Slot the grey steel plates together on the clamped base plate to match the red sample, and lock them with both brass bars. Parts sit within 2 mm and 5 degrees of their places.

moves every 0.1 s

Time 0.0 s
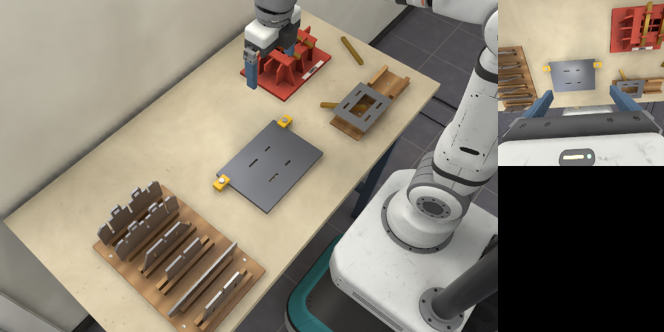C558 R514666413499600501565500576110e593594364

hold
R499494499
R498486498500499500460
R492486492500494500460
R483494483500487500460
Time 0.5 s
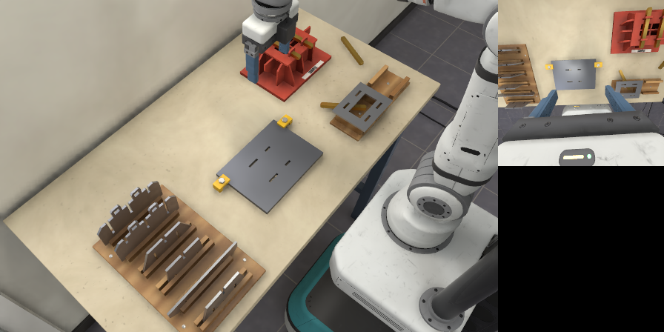C558 R512662411499600501560500580088e593594364

R474505476500483500460
R471513473500481500460
R472517472500481500460
R472518472499481500461
R471517472499480501500
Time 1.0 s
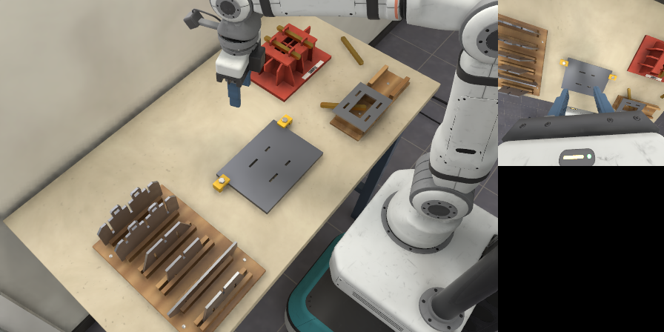C558 R497669396500600500530500596043e585595365

R471517472500480501500
R472517471500480500500
R472518471499481500500
R471518473499481501500
R471517473500480501500
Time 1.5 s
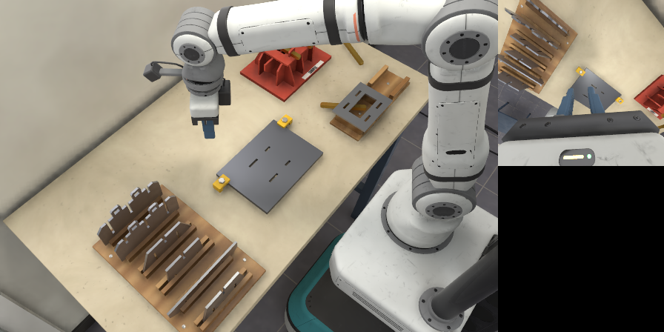C558 R482678382499600500494500600026e573598365

R471516472500480500500
R471518472500481500500
R472518472499481500500
R472517472499480501500
R471517472500480501500
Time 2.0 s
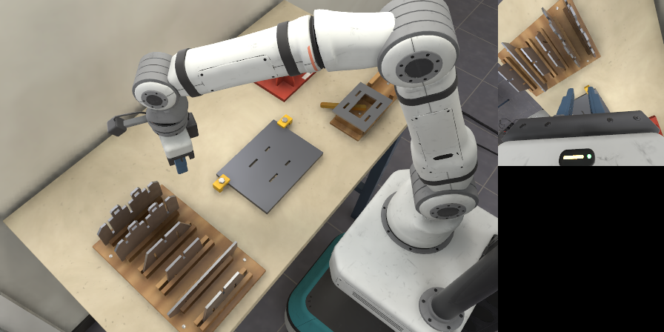C558 R467687367499600500459500591026e558603362

R471518472500480501500
R472518472500481500500
R472517473499481500500
R474516474499482500500
R477515477500484501500
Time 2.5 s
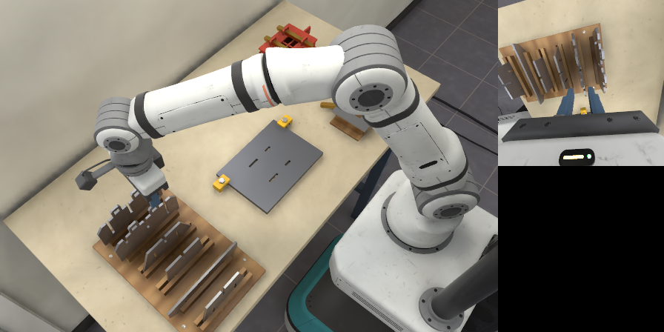C558 R453696353500600500431500572026e543612358

R483515484500488501500
R490515491500493501500
R496512496
R499507498
R500504500
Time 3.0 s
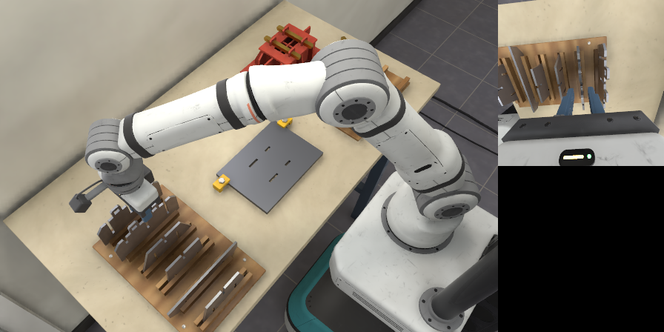C558 R449702349499600500425499566026e538616355

hold
hold
hold
hold
R500505500
R500511499
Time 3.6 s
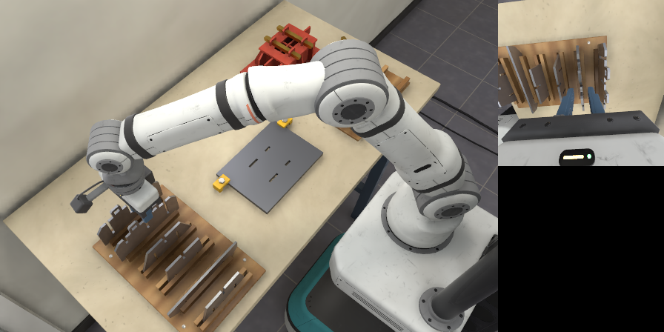C558 R449704350499600500425499566026e537616355

R500518499
R500522500
R500523500
R500522500
R500519500
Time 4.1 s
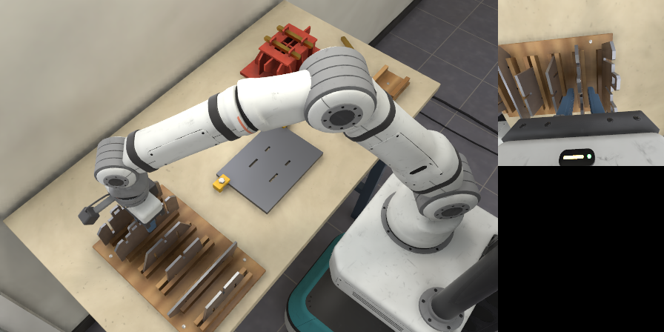C558 R448715349499600500425499566026e534619355

R500514500
R500507500
hold
hold
R500499500500500500474
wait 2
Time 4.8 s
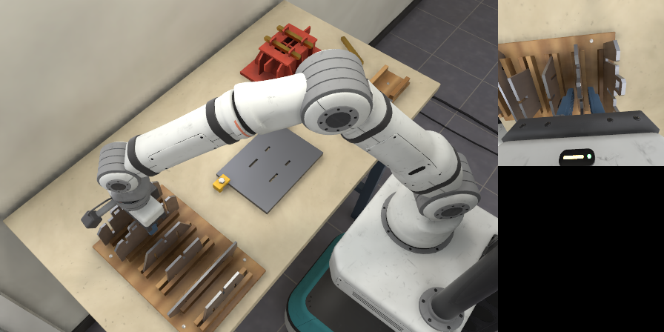C558 R448718349499600500425499566026e533620355

hold
hold
hold
hold
hold
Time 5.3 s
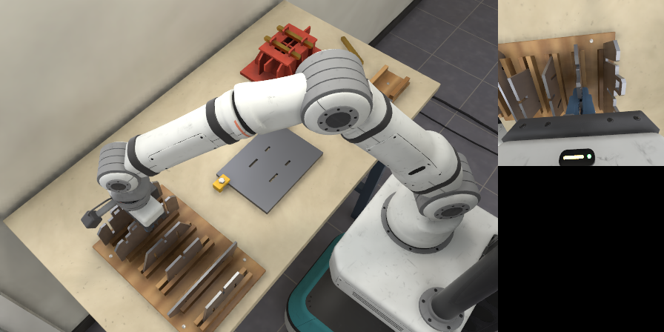C558 R448718349499600500425499566005e533620355

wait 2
R500491500
R502483502
R512477510
R523476520499500500500
R534481529499500499500
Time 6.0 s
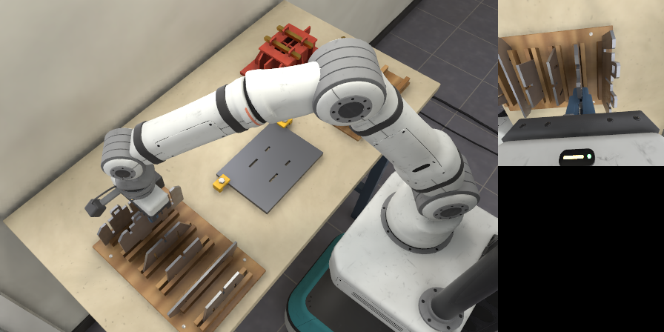C558 R453711354499600499425500566005e539615357

R540487534499500499500
R543493537499500498500
R544494537
R543496537
R543497537499500499500
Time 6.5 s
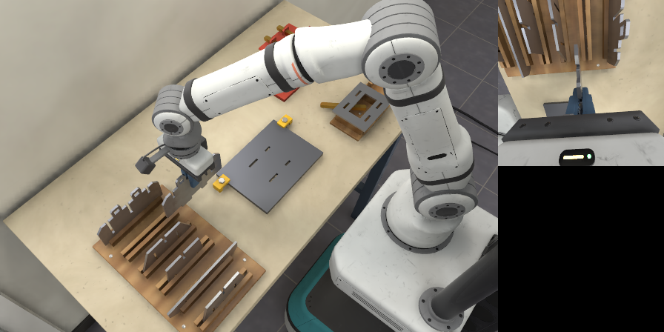C558 R475707372501600498425502566005e555604364

R543499537499500498500
R543500537499500498500
R543502537
R542503537499500499500
R538504533
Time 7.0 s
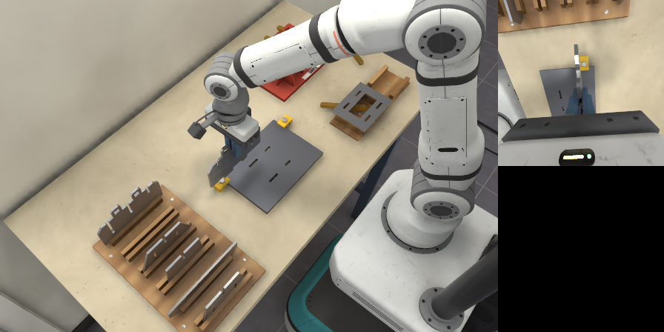C558 R497708391503600496425505566005e569599370

R533505529500500498500
R526507522
R518508516500500499500
R510509509
R505508504
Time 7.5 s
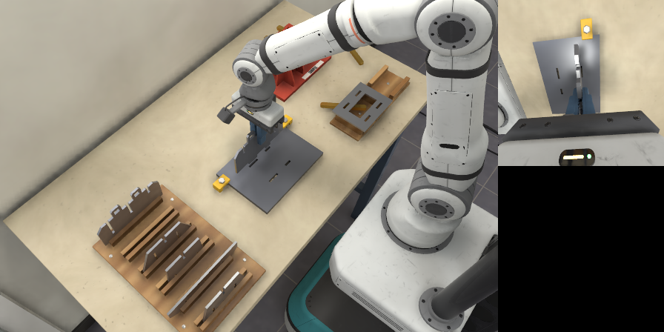C558 R509713402504600495425506566005e573598373

R502505501
R500502500
hold
hold
hold
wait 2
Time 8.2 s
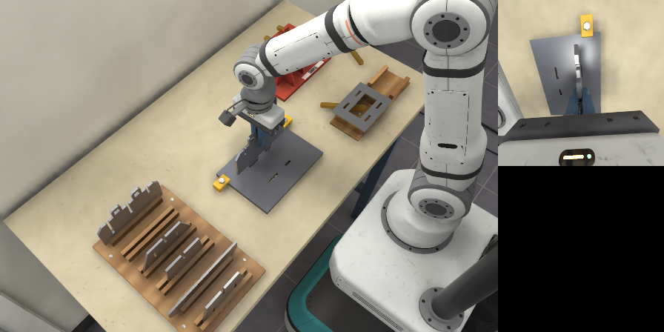C558 R509715402505600495425507566005e572599373

R500502501
R501505501
R501505501
R500503500
hold
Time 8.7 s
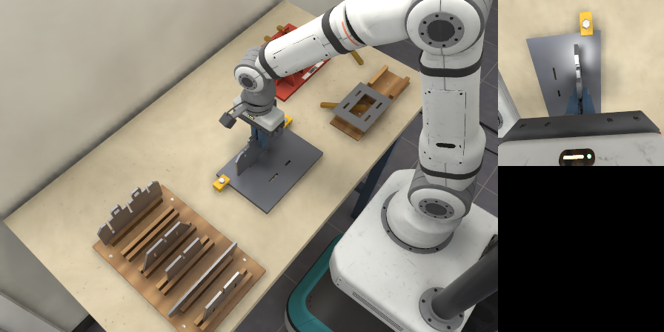C558 R509717402504600495425506566005e571599374

R499500500
hold
R499500501
R500500501501500501500
R500500500
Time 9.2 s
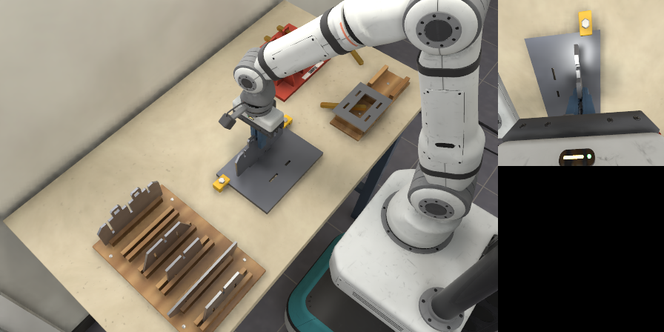C558 R509718403504600496425506566005e570599374

R501500499502500503500
R501501499503500504500
R502502499503500504500
R501502499502500502500
R501501499
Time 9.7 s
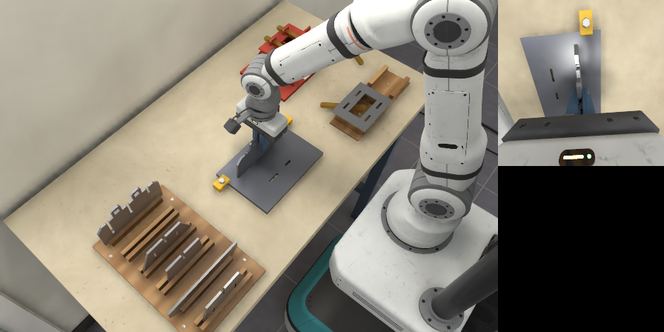C558 R510720402499600500424500566005e572599373

hold
hold
hold
R500500500500500500521
hold
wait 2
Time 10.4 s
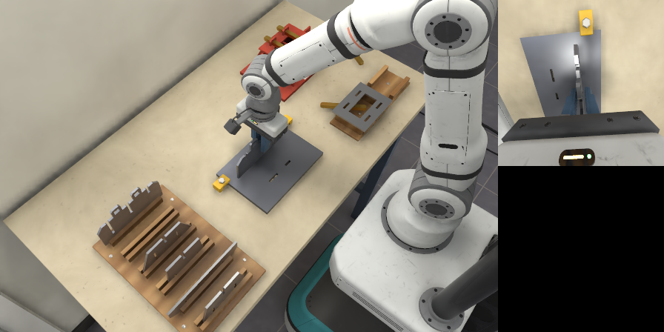C558 R510720402499600500425499566019e572599373

hold
hold
hold
hold
R501492500
R500483500
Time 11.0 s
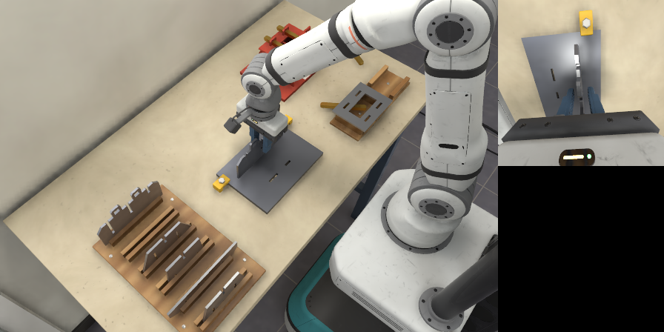C558 R510718402499600500425499566026e573598372

R499469500
R496461498
R485463491
R472472482
R460485476
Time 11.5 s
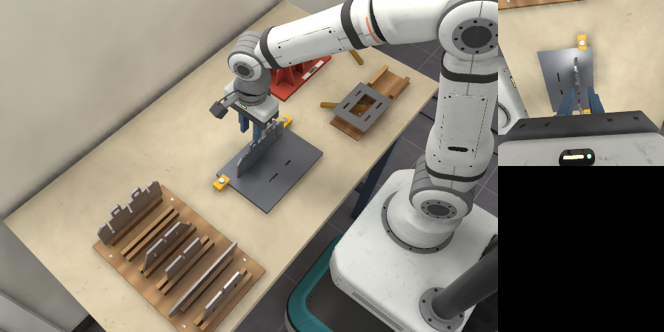C558 R502701397499600500425499566026e579597368

R456494473
R455498472
R455498472
R454498472
R454499472
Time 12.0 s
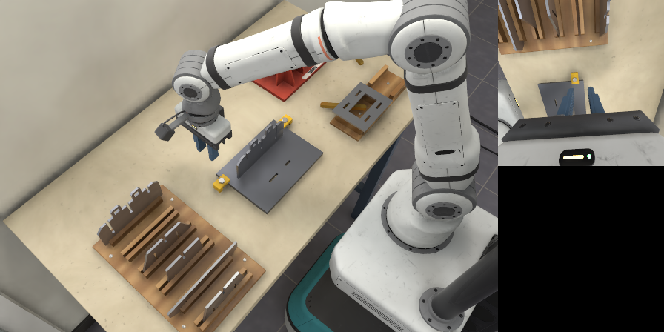C558 R478700383500600500425500566026e563601367

R454499472
R455499472
R455498472
R454498473
R454498473
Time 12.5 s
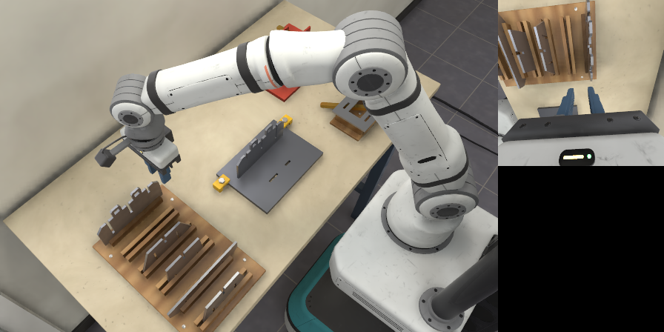C558 R454699368500600500425500566026e544611363

R456499473
R463501476
R470503482
R481506489
R490509494
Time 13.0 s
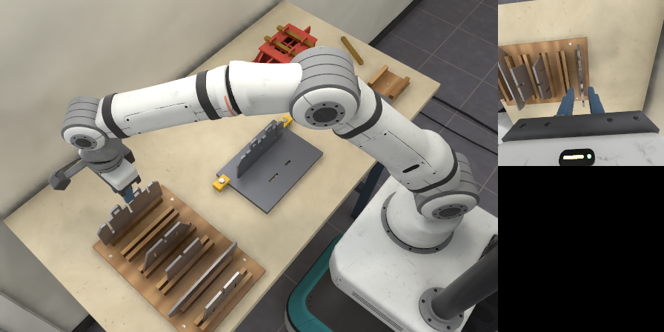C558 R438700359500600500425500566026e530622359

R497508498
R499505499
hold
hold
hold
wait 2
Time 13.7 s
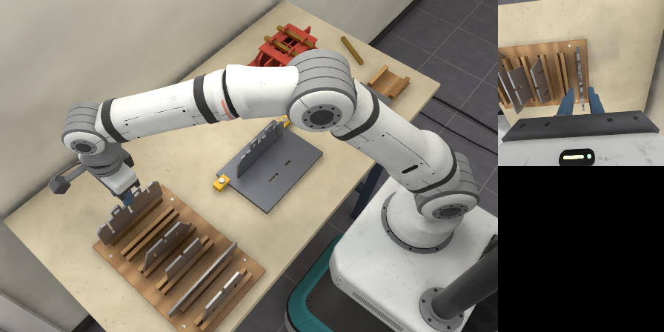C558 R438702358499600500425500566026e529624359

R501505501
R501512501
R500518501
R500522500
R500524500
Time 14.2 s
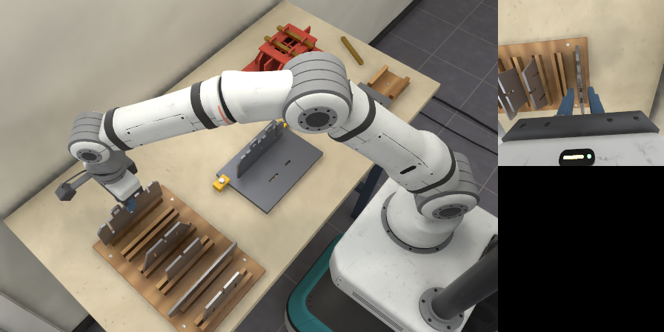C558 R438710359499600500425500566026e528625359

R500523500
R500518500
R501513500
R501507500
hold
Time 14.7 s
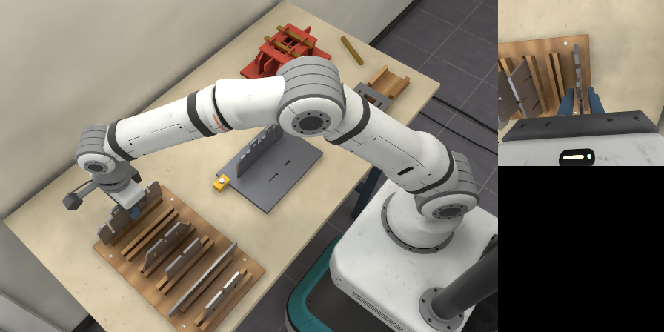C558 R438718359499600500425500566026e526627359

hold
R500499500501500500474
hold
R500500500500500500500
R500500500
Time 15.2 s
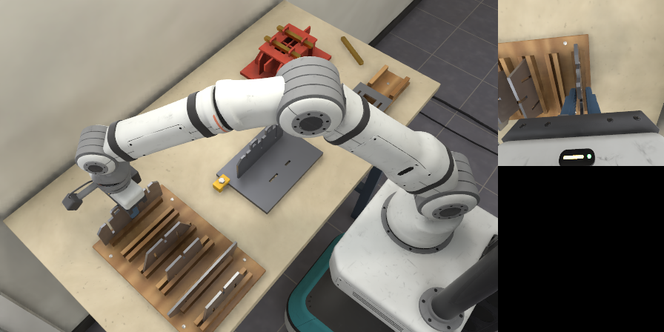C558 R438718359499600500425499566013e526627359

hold
hold
hold
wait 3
R500491500
R501482500500501500500
